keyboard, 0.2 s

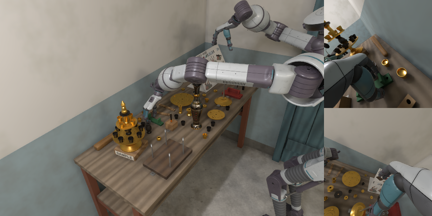R 353 520 1462, 0 100 0, -57 0 82, 119, tips 21 -14 152, 30 130 154, 6 130 155. L -144 957 1319, 0 100 0, 65 0 76, 45, tips 22 -26 153, 30 -91 154, 6 -91 154. Base. Camera 983, -4 56 83, 100 7 0

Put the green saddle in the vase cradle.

L> a1 f2 x1
